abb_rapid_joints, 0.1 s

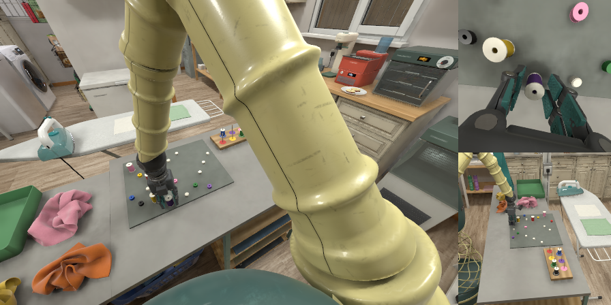R joints 143 -14 25 118 -13 -24 43, 580 55 42, 1 0 -100, -4 -100 0, 41. Torso joints 568. Base. Camera 129 -31 626, 71 -28 -65, -37 -93 0
MoveAbsJ [143.1,-13.7,25.3,117.7,-12.8,-23.8,42.5], vmax, fine, tool0;
g_MoveTo 40.7;
Set_torso [568.5];
Set_base [0.0,0.0,0.0];

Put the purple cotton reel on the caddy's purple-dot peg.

g_MoveTo 0.7;
